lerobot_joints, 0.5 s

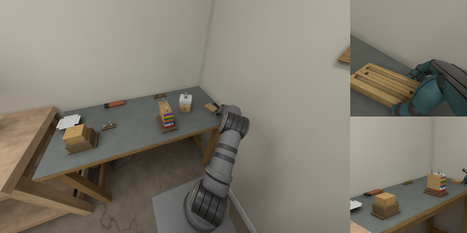R joints 48 52 8 73 -7 6 48, 567 -415 17, 56 14 -82, 24 -97 0, 52, tips 12 9 104, 18 73 105, 4 73 105. Torso joints 475. Base. Camera 17 130 631, 68 -24 -69, -34 -94 0
{"j1.pos": 48.3, "j2.pos": 51.9, "j3.pos": 8.3, "j4.pos": 73.0, "j5.pos": -6.9, "j6.pos": 6.4, "j7.pos": 48.4, "grip.pos": 64, "thumb_x.pos": 12.3, "thumb_y.pos": 8.7, "thumb_z.pos": 104.5, "index_x.pos": 17.8, "index_y.pos": 72.8, "index_z.pos": 105.2, "middle_x.pos": 4.3, "middle_y.pos": 73.4, "middle_z.pos": 104.9, "t1.pos": 474.7, "forward.pos": 0.0, "left.pos": 0.0, "turn_left.pos": 0.0}

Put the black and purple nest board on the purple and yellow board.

{"j1.pos": 30.2, "j2.pos": 33.6, "j3.pos": -7.7, "j4.pos": 87.0, "j5.pos": -4.8, "j6.pos": 10.5, "j7.pos": 60.5, "grip.pos": 46, "thumb_x.pos": 15.1, "thumb_y.pos": 39.1, "thumb_z.pos": 97.5, "index_x.pos": 16.8, "index_y.pos": 51.3, "index_z.pos": 102.2, "middle_x.pos": 3.7, "middle_y.pos": 61.9, "middle_z.pos": 103.4, "t1.pos": 474.8, "forward.pos": 0.0, "left.pos": -0.1, "turn_left.pos": 0.0}
